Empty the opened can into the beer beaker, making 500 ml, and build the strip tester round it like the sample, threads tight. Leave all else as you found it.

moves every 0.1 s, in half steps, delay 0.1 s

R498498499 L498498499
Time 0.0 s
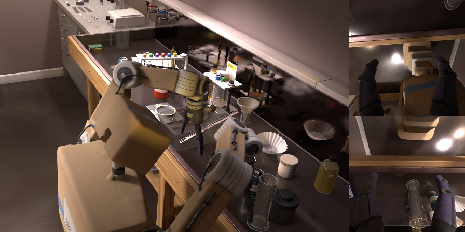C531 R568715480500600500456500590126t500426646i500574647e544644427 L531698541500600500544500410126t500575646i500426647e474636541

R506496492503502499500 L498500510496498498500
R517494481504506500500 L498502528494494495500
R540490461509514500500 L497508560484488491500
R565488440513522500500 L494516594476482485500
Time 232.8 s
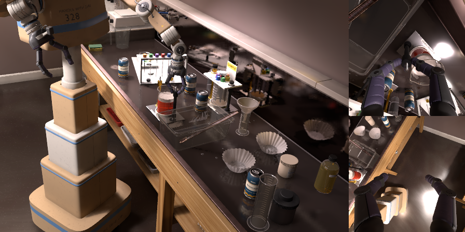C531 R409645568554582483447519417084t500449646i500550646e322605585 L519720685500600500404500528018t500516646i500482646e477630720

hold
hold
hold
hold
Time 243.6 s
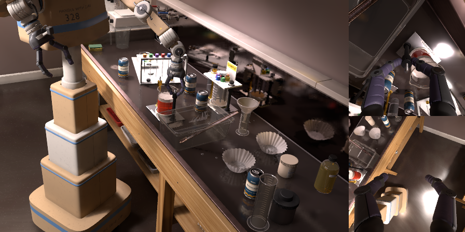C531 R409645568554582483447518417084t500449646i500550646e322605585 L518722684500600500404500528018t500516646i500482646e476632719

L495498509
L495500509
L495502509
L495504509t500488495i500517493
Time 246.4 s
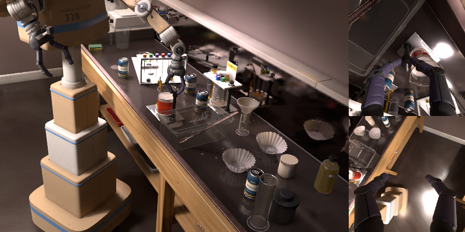C531 R409645568554582483447518417084t500449646i500550646e322605585 L518720684500600500404500528018t500516646i500482646e476630719

hold
L495498509
L495500509
L495502509
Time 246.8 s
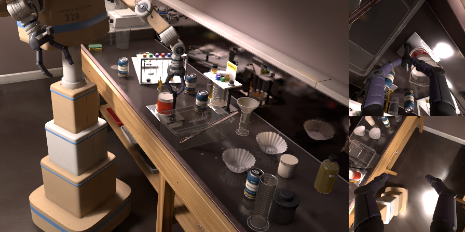C531 R409645568554582483447519417084t500449646i500550646e322605585 L518720684500600500404500528018t500516646i500482646e476630719

L497502506
L497502506
L497502506
L494502505
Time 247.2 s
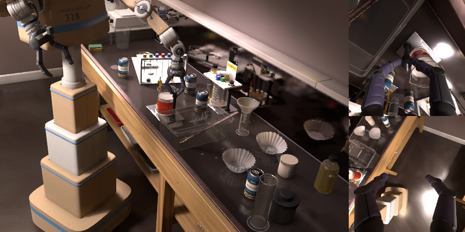C531 R409645568554582483447518417084t500449646i500550646e322605585 L518722685500600501404500528018t500516646i500482646e476631719

hold
L497498506
hold
hold
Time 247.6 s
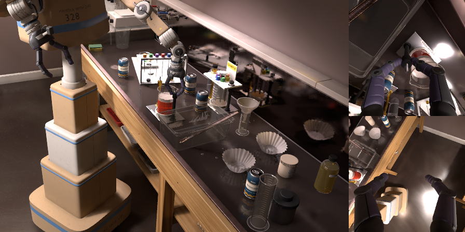C531 R409645568554582483447519417084t500449646i500550646e322605585 L518722684500600500404500528018t500516646i500482646e476632719

hold
L495498507
hold
L493500509
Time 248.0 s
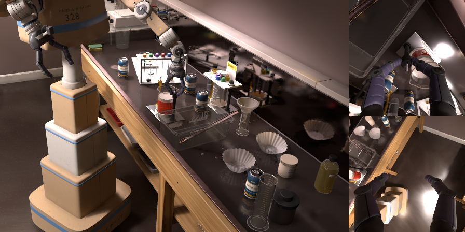C531 R409645568554582483447518417084t500449646i500550646e322605585 L518723684500600500404500528018t500516646i500482646e476632719

L495504509t500488495i500517493
L495504509t500486494i500520492
Lt500484493i500523490
L495504509t500482492i500526488
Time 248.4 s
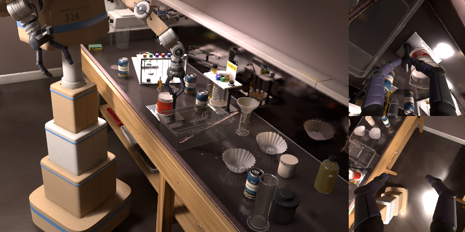C531 R409645568554582483447519417084t500449646i500550646e322605585 L518723685500600500404500528017t500516645i500482646e476632719

Lt500481491i500529486
Lt500480491i500530486
hold
hold
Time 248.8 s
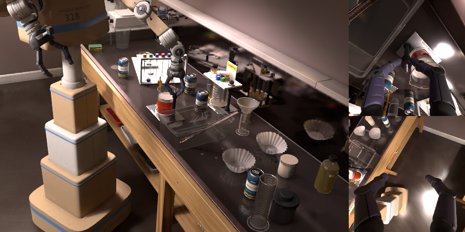C531 R409645568554582483447519417084t500449646i500550646e322605585 L518723685501600500404500528016t500515645i500482646e476632719

L495502507
L495498507
L495494507
L497490506
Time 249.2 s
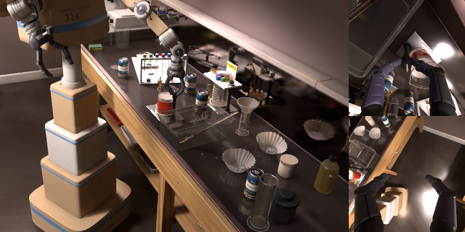C531 R409645568554582483447518417084t500449646i500550646e323605585 L518723685500600500404500528016t500515645i500483646e476632719

L497486506t500482492i500526488
L497482506t500489496i500518494
L496484504t500492497i500514495
Lt500491497
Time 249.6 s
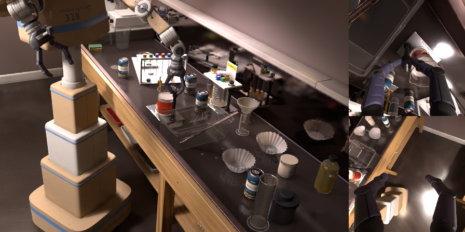C531 R409645568554582483447518417084t500449646i500550646e322605585 L518721684500600500404500528017t500516645i500482646e476631719

L495494507t500488496i500517494
Lt500486495i500520492
Lt500484493i500523490
Lt500482492i500526488
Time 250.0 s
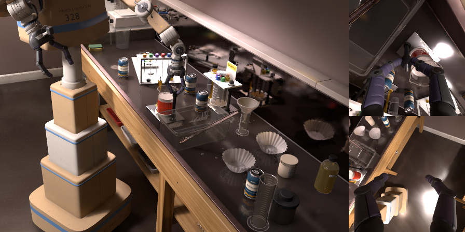C531 R409645568554582483447519417084t500449646i500550646e322605585 L518720684500600500404500528017t500516646i500482646e477630719

Lt500481491i500529486
Lt500480490i500530485
hold
L495498509
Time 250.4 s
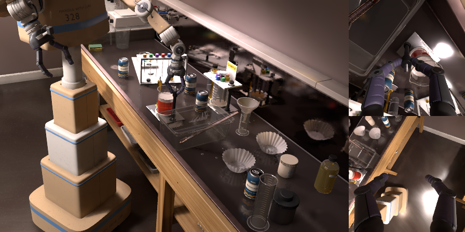C531 R409645568554582483447518417084t500449646i500550646e322605585 L518720684500600500404500528016t500515645i500482646e477630719

L495500511
L495504513
L495504513
L495500511
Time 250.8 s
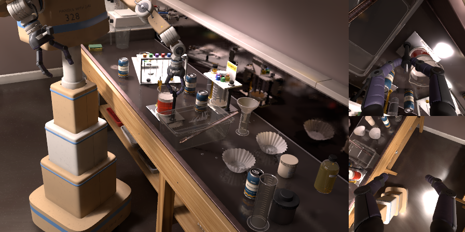C531 R409645568554582483447519417084t500449646i500550646e322605585 L518721685500600500404500528016t500515645i500482646e477630719

L495498509
hold
hold
hold
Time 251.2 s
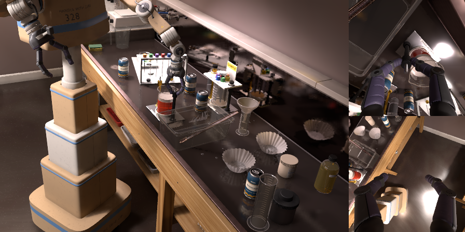C531 R409645568554582483447518417084t500449646i500550646e322605585 L518722686500600500404500528016t500515645i500482646e477631720

Lt500486494i500523490
Lt500492497i500514495
hold
hold
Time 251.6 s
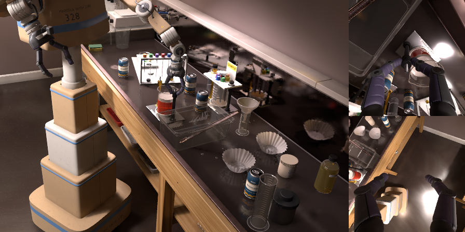C531 R409645568554582483447518417084t500449646i500550646e322605585 L518722686500600500404500528017t500516646i500482646e477631720

hold
hold
hold
R498500504
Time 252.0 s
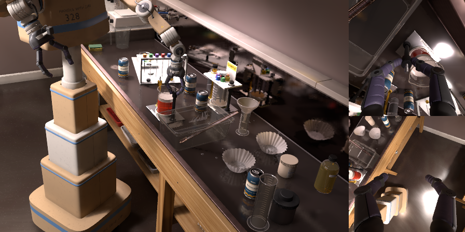C531 R409645568554582483447518417084t500449646i500550646e322605585 L518722686500600500404500528017t500516646i500482646e477631720

R498506504e506512497 L497494506e506498503
R498512504e508520497 Le513498505
R500516504e508524497 Le513502507
R500522504e506526497 Le513504507
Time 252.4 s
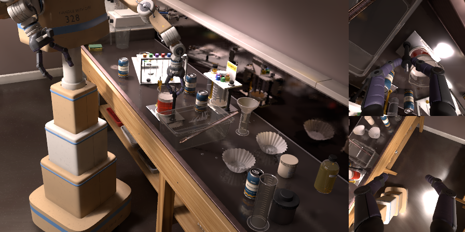C531 R409648568554582483447519417084t500449646i500550646e322607585 L518722686500600500404500528017t500516646i500482646e479630721

R498528504e504532498 Le513506509
R498532504e504538498 L495494509e515506511
R498534504e506540497 L493494509500500502500e513508509
R498538504e506542497 Le511512509
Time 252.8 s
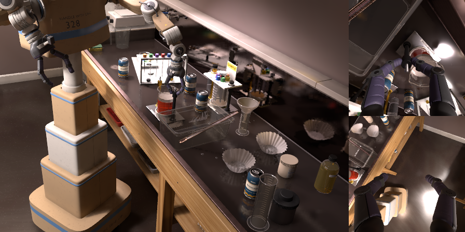C531 R409655568554582483447519417084t500449646i500550646e322614585 L518722686500600500404500528017t500516646i500482646e483631723

R498538504e506542497 L497496506e509514507
R500540504e506542497 Le507516505
R500536504e506540497 Le502514502
R498536504e504540498 Le502516502
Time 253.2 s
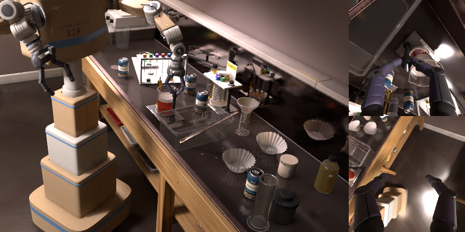C531 R409664568554582483447519417084t500449646i500550646e323623585 L518722686500600500404500528017t500516646i500482646e486633726

R498532504e506534497 Le500516500
R498528504e504532498
R498522504e506526497 L497498506e498512496
R498518504e504520498 Le497512494
